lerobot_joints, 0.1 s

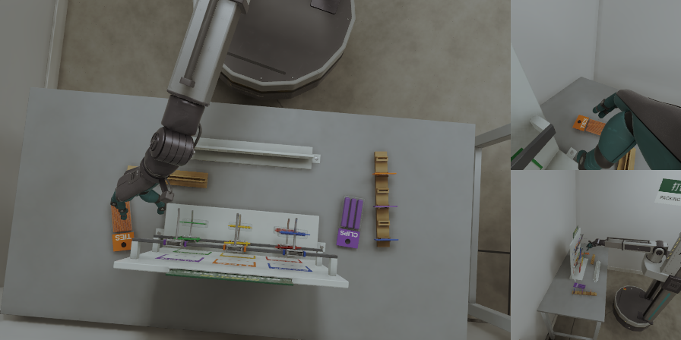R joints 0 78 179 148 42 -86, 845 -47 902, 47 25 -85, 41 -91 -4, 69, tips 15 5 123, 24 90 123, 7 90 123, -9 31 79, -18 32 70. Torso joints 702. Base. Camera 777 204 2066, -9 -3 -99, -34 94 0
{"j1.pos": 0.1, "j2.pos": 78.3, "j3.pos": 178.8, "j4.pos": 148.3, "j5.pos": 41.8, "j6.pos": -85.6, "grip.pos": 74, "thumb_x.pos": 15.5, "thumb_y.pos": 5.4, "thumb_z.pos": 122.5, "index_x.pos": 24.3, "index_y.pos": 89.7, "index_z.pos": 122.8, "middle_x.pos": 6.7, "middle_y.pos": 89.6, "middle_z.pos": 123.2, "ring_x.pos": -9.1, "ring_y.pos": 31.0, "ring_z.pos": 78.5, "little_x.pos": -18.4, "little_y.pos": 32.1, "little_z.pos": 70.2, "t1.pos": 702.1, "forward.pos": 0.0, "left.pos": 0.0, "turn_left.pos": 0.0}

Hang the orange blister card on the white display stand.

{"j1.pos": 2.5, "j2.pos": 77.5, "j3.pos": 227.2, "j4.pos": 151.6, "j5.pos": 45.1, "j6.pos": -94.1, "grip.pos": 75, "thumb_x.pos": 15.5, "thumb_y.pos": 5.5, "thumb_z.pos": 122.5, "index_x.pos": 24.2, "index_y.pos": 89.7, "index_z.pos": 123.0, "middle_x.pos": 6.6, "middle_y.pos": 90.2, "middle_z.pos": 123.1, "ring_x.pos": -9.2, "ring_y.pos": 30.9, "ring_z.pos": 78.2, "little_x.pos": -17.9, "little_y.pos": 32.2, "little_z.pos": 70.1, "t1.pos": 702.1, "forward.pos": 0.0, "left.pos": -0.1, "turn_left.pos": 0.0}
